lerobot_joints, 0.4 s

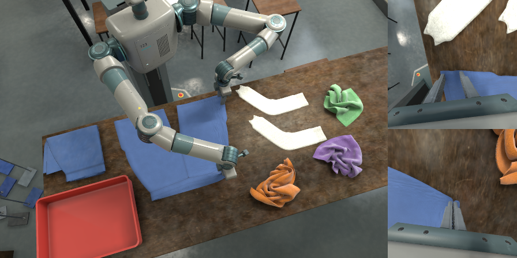R joints 90 6 -102 48 -83 81 -29, 777 -61 16, 0 0 -100, 94 -34 0, 3. L joints 85 45 -95 133 -98 86 -21, 437 187 15, 0 0 -100, 94 -34 0, 45. Torso joints 717. Base. Camera 961 -321 1238, -35 21 -91, 58 81 -4
{"right_j1.pos": 89.7, "right_j2.pos": 6.5, "right_j3.pos": -101.5, "right_j4.pos": 48.0, "right_j5.pos": -82.6, "right_j6.pos": 81.0, "right_j7.pos": -29.3, "right_grip.pos": 2, "left_j1.pos": 85.3, "left_j2.pos": 45.3, "left_j3.pos": -95.2, "left_j4.pos": 133.4, "left_j5.pos": -98.3, "left_j6.pos": 86.2, "left_j7.pos": -21.3, "left_grip.pos": 35, "t1.pos": 717.2, "forward.pos": 0.0, "left.pos": 0.0, "turn_left.pos": 0.0}

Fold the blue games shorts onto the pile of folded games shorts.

{"right_j1.pos": 89.6, "right_j2.pos": 6.3, "right_j3.pos": -101.6, "right_j4.pos": 47.6, "right_j5.pos": -82.5, "right_j6.pos": 81.1, "right_j7.pos": -29.5, "right_grip.pos": 2, "left_j1.pos": 84.9, "left_j2.pos": 45.5, "left_j3.pos": -95.4, "left_j4.pos": 133.8, "left_j5.pos": -99.2, "left_j6.pos": 85.9, "left_j7.pos": -21.1, "left_grip.pos": 27, "t1.pos": 716.8, "forward.pos": 0.0, "left.pos": 0.1, "turn_left.pos": 0.0}
